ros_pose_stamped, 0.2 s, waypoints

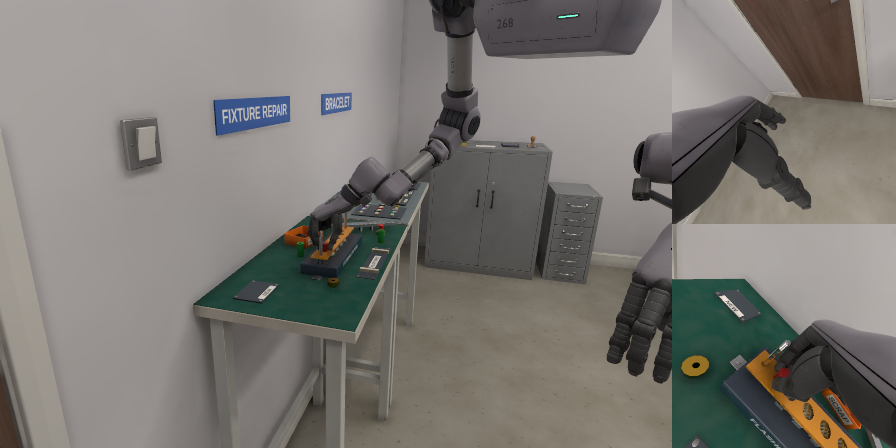R 270 -406 70, 5 -5 -100, 76 -64 7, 9, tips 15 34 125, 21 57 126, 5 59 125, -12 43 56, -28 40 51. L 381 348 206, 0 0 -100, -100 0 0, 96, tips 15 12 123, 26 -105 124, 5 -106 125, -16 -106 122, -40 -102 103. Base. Camera 924 470 476, -59 -75 -30, -79 62 1
right_pose: {position: {x: 0.2702, y: -0.4056, z: 0.0704}, orientation: {x: 0.906, y: 0.421, z: 0.012, w: 0.031}}
right_gripper: {position: 0.0091}
right_thumb: {thumb_x: 0.0151, thumb_y: 0.0338, thumb_z: 0.1247}
right_index: {index_x: 0.0213, index_y: 0.0571, index_z: 0.1260}
right_middle: {middle_x: 0.0050, middle_y: 0.0587, middle_z: 0.1255}
right_ring: {ring_x: -0.0118, ring_y: 0.0428, ring_z: 0.0560}
right_little: {little_x: -0.0277, little_y: 0.0401, little_z: 0.0512}
left_pose: {position: {x: 0.3810, y: 0.3480, z: 0.2061}, orientation: {x: -0.707, y: 0.707, z: 0.000, w: 0.000}}
left_gripper: {position: 0.0960}
left_thumb: {thumb_x: 0.0150, thumb_y: 0.0120, thumb_z: 0.1231}
left_index: {index_x: 0.0259, index_y: -0.1054, index_z: 0.1244}
left_middle: {middle_x: 0.0050, middle_y: -0.1062, middle_z: 0.1253}
left_ring: {ring_x: -0.0161, ring_y: -0.1063, ring_z: 0.1217}
left_little: {little_x: -0.0397, little_y: -0.1020, little_z: 0.1032}
base: {forward: 0.0000, left: 0.0000, turn_left: 0.000}

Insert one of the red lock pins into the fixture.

right_pose: {position: {x: 0.2704, y: -0.4057, z: 0.0713}, orientation: {x: 0.906, y: 0.422, z: 0.012, w: 0.030}}
right_gripper: {position: 0.0093}
right_thumb: {thumb_x: 0.0150, thumb_y: 0.0351, thumb_z: 0.1234}
right_index: {index_x: 0.0213, index_y: 0.0584, index_z: 0.1251}
right_middle: {middle_x: 0.0050, middle_y: 0.0592, middle_z: 0.1250}
right_ring: {ring_x: -0.0117, ring_y: 0.0429, ring_z: 0.0560}
right_little: {little_x: -0.0275, little_y: 0.0402, little_z: 0.0512}
left_pose: {position: {x: 0.3813, y: 0.3478, z: 0.2059}, orientation: {x: -0.707, y: 0.707, z: 0.000, w: 0.000}}
base: {forward: -0.0002, left: -0.0001, turn_left: 0.000}
